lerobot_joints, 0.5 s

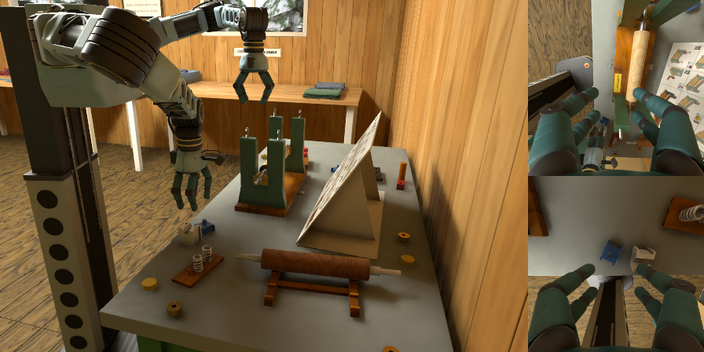R joints 92 48 -127 132 -115 63 14, 306 -157 92, 1 0 -100, -25 -97 0, 54, tips 19 -35 131, 19 35 131, -19 35 131, -19 -35 131. L joints 110 38 -104 107 -75 85 54, 445 123 301, 0 0 -100, 98 -20 0, 44, tips 19 30 131, 19 -31 131, -19 -31 131, -19 30 131. Torso joints 760. Base. Camera 502 -1004 481, -2 93 -36, 100 2 1
{"right_j1.pos": 92.4, "right_j2.pos": 48.3, "right_j3.pos": -127.2, "right_j4.pos": 132.1, "right_j5.pos": -115.0, "right_j6.pos": 63.2, "right_j7.pos": 14.2, "right_grip.pos": 48, "right_thumb_x.pos": 18.7, "right_thumb_y.pos": -35.2, "right_thumb_z.pos": 130.7, "right_index_x.pos": 18.6, "right_index_y.pos": 35.1, "right_index_z.pos": 130.6, "right_middle_x.pos": -18.6, "right_middle_y.pos": 34.9, "right_middle_z.pos": 130.5, "right_ring_x.pos": -18.6, "right_ring_y.pos": -34.5, "right_ring_z.pos": 130.5, "left_j1.pos": 110.3, "left_j2.pos": 38.5, "left_j3.pos": -103.7, "left_j4.pos": 106.7, "left_j5.pos": -75.3, "left_j6.pos": 84.7, "left_j7.pos": 54.2, "left_grip.pos": 40, "left_thumb_x.pos": 18.6, "left_thumb_y.pos": 30.0, "left_thumb_z.pos": 131.4, "left_index_x.pos": 18.6, "left_index_y.pos": -30.6, "left_index_z.pos": 130.9, "left_middle_x.pos": -18.6, "left_middle_y.pos": -30.6, "left_middle_z.pos": 131.4, "left_ring_x.pos": -18.6, "left_ring_y.pos": 30.2, "left_ring_z.pos": 131.2, "t1.pos": 759.6, "forward.pos": 0.0, "left.pos": 0.0, "turn_left.pos": 0.0}

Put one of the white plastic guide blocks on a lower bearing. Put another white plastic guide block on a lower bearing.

{"right_j1.pos": 84.5, "right_j2.pos": 61.6, "right_j3.pos": -124.8, "right_j4.pos": 131.2, "right_j5.pos": -120.9, "right_j6.pos": 62.9, "right_j7.pos": 10.3, "right_grip.pos": 44, "right_thumb_x.pos": 18.7, "right_thumb_y.pos": -33.6, "right_thumb_z.pos": 131.0, "right_index_x.pos": 18.6, "right_index_y.pos": 32.9, "right_index_z.pos": 130.9, "right_middle_x.pos": -18.6, "right_middle_y.pos": 32.7, "right_middle_z.pos": 130.8, "right_ring_x.pos": -18.6, "right_ring_y.pos": -32.6, "right_ring_z.pos": 130.9, "left_j1.pos": 107.1, "left_j2.pos": 49.8, "left_j3.pos": -104.8, "left_j4.pos": 93.5, "left_j5.pos": -79.3, "left_j6.pos": 87.8, "left_j7.pos": 3.5, "left_grip.pos": 44, "left_thumb_x.pos": 18.6, "left_thumb_y.pos": 33.0, "left_thumb_z.pos": 131.4, "left_index_x.pos": 18.6, "left_index_y.pos": -32.6, "left_index_z.pos": 130.9, "left_middle_x.pos": -18.6, "left_middle_y.pos": -32.6, "left_middle_z.pos": 131.4, "left_ring_x.pos": -18.6, "left_ring_y.pos": 33.1, "left_ring_z.pos": 131.2, "t1.pos": 760.3, "forward.pos": 0.0, "left.pos": 0.0, "turn_left.pos": 0.0}
